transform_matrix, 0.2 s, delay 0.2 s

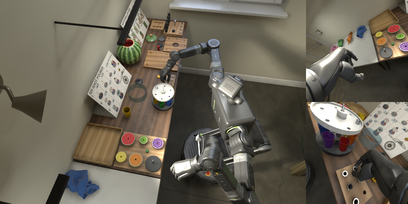R 368 -426 41, -8 19 -98, 93 37 0, 6, tips 15 31 125, 16 60 126, 6 43 74, -10 40 66, -22 39 59. L 433 349 320, 0 0 -100, -100 0 0, 33, tips 15 -13 125, 15 -80 126, 6 -43 74, -10 -41 66, -22 -39 59. Base. Camera 567 596 1314, -5 -55 -83, -99 13 -3
right matrix: -0.363 0.929 -0.077 0.368 0.909 0.371 0.191 -0.426 0.206 -0.001 -0.979 0.041; gripper: 0.006; thumb: 0.015 0.031 0.125; index: 0.016 0.060 0.126; middle: 0.006 0.043 0.074; ring: -0.010 0.040 0.066; little: -0.022 0.039 0.059
left matrix: -0.004 -1.000 0.004 0.433 -1.000 0.004 0.000 0.349 0.000 -0.004 -1.000 0.320; gripper: 0.033; thumb: 0.015 -0.013 0.125; index: 0.015 -0.080 0.126; middle: 0.006 -0.043 0.074; ring: -0.010 -0.041 0.066; little: -0.022 -0.039 0.059
base: 0.000 0.000 0.000

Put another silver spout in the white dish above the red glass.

right matrix: -0.363 0.929 -0.078 0.368 0.909 0.371 0.192 -0.426 0.207 -0.002 -0.978 0.040; gripper: 0.000; thumb: 0.017 0.054 0.117; index: 0.019 0.041 0.118; middle: 0.006 0.043 0.071; ring: -0.010 0.040 0.063; little: -0.021 0.039 0.056
left matrix: -0.004 -1.000 0.004 0.433 -1.000 0.004 0.001 0.349 -0.001 -0.004 -1.000 0.320; gripper: 0.034; index: 0.015 -0.079 0.126; ring: -0.010 -0.040 0.065; little: -0.021 -0.039 0.059
